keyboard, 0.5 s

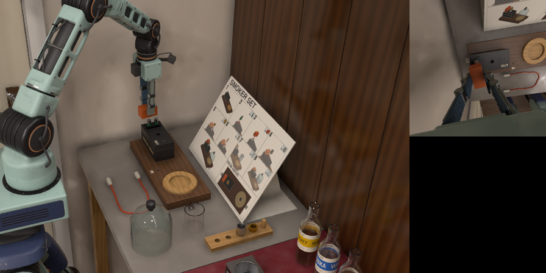R -152 1082 1763, 0 100 0, 51 0 -86, 30. Base. Camera 1261, 2 56 83, 100 -3 0

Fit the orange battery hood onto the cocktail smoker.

> d12 f33 w4 e5 x5
